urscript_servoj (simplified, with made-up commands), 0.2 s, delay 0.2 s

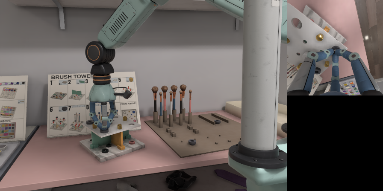R joints -50 47 82 -4 47 -72, 374 452 114, 0 1 -100, -57 82 1, 3, tips 0 -13 147, 7 4 146, -6 4 146. Torso joints 313. Base. Camera -364 461 369, 96 -20 -20, -21 -98 -2
servoj([-0.8641, 0.8255, 1.4334, -0.0760, 0.8220, -1.2620])
rq_move(250)
set_thumb([0.000, -0.013, 0.147])
set_index([0.007, 0.004, 0.146])
set_middle([-0.006, 0.004, 0.146])
set_torso([0.313])
set_base([0.000, 0.000, 0.0000])

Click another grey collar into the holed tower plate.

servoj([-0.8586, 0.8447, 1.4276, -0.0794, 0.8149, -1.2636])
rq_move(255)
set_thumb([0.000, -0.008, 0.144])
set_index([0.001, 0.000, 0.143])
set_middle([-0.002, 0.000, 0.143])
set_base([0.000, 0.000, -0.0004])
